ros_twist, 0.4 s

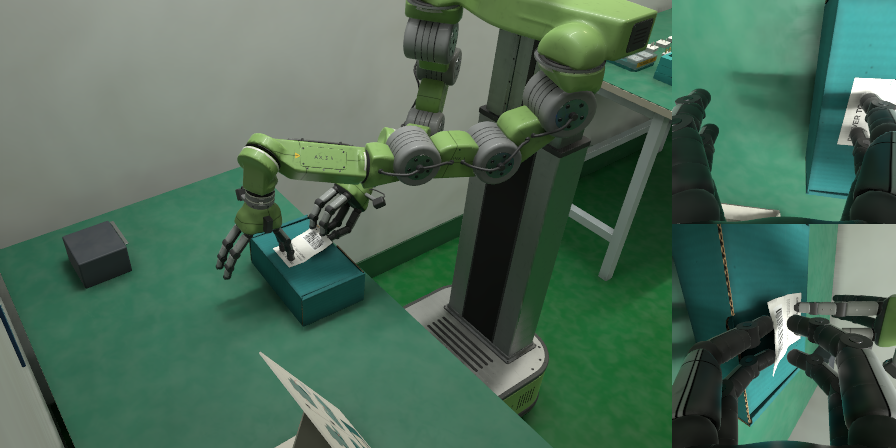R 510 -28 915, 85 11 -52, 53 -1 85, 11, tips 18 -17 147, 18 11 145, -18 10 145, -18 -16 146. L 675 -34 901, 13 -1 -99, -99 4 -13, 126, tips 19 76 146, 18 -74 147, -18 -74 146, -18 76 146. Base. Camera 1136 932 1830, -45 -65 -62, -83 56 1

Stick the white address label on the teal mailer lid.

right_twist: {linear: {x: -0.029, y: 0.002, z: -0.001}, angular: {x: 0.00, y: 0.00, z: 0.00}}
right_gripper: {position: 0.013}
right_thumb: {thumb_x: 0.000, thumb_y: 0.000, thumb_z: 0.000}
right_index: {index_x: 0.000, index_y: 0.000, index_z: 0.000}
right_middle: {middle_x: 0.000, middle_y: 0.003, middle_z: 0.002}
right_ring: {ring_x: 0.000, ring_y: -0.003, ring_z: 0.000}
left_twist: {linear: {x: 0.001, y: 0.000, z: -0.001}, angular: {x: 0.00, y: 0.00, z: 0.00}}
left_gripper: {position: 0.120}
left_thumb: {thumb_x: 0.000, thumb_y: -0.006, thumb_z: 0.001}
left_index: {index_x: 0.000, index_y: 0.000, index_z: 0.000}
left_middle: {middle_x: 0.000, middle_y: 0.000, middle_z: 0.000}
left_ring: {ring_x: 0.000, ring_y: -0.005, ring_z: 0.002}
cmd_vel: {linear: {x: 0.000, y: 0.000}, angular: {z: 0.000}}
